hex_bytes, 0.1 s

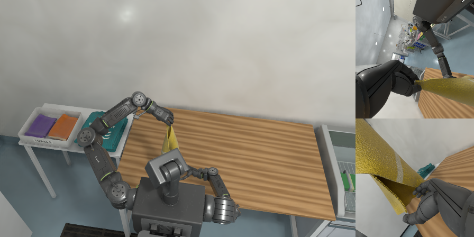R 52 1484 971, -88 14 -44, -45 0 89, 52, tips 12 7 104, 17 72 106, 3 72 105, -10 72 102, -23 75 92. L -10 1078 1003, 44 86 24, -75 21 63, 1, tips 13 -32 105, 18 -48 106, 3 -43 105, -11 -40 103, -23 -42 92. Base. Camera 1651, 2 72 69, 100 -3 0

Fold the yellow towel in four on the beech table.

8017F98238008008006187FF8238008008008008007F18007FF7D88008007D4800800800800800800800FF0800800800800800800800800800800800800800800800800800800
